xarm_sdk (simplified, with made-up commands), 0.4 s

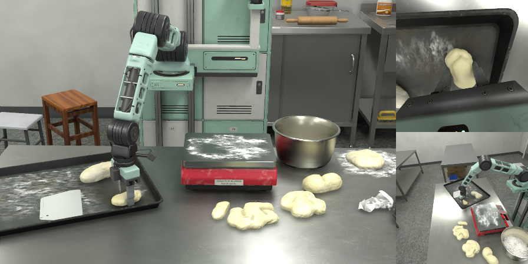R 780 -226 814, 0 0 -100, 85 53 0, 44. Camera 2272 35 1661, -92 -2 -38, -3 100 0
arm.set_servo_cartesian([779.7, -225.6, 814.0, 180.0, -0.1, 122.3])
arm.set_gripper_position(344)

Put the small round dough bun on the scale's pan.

arm.set_servo_cartesian([780.8, -225.0, 839.9, 179.7, 0.2, 122.8])
arm.set_gripper_position(334)
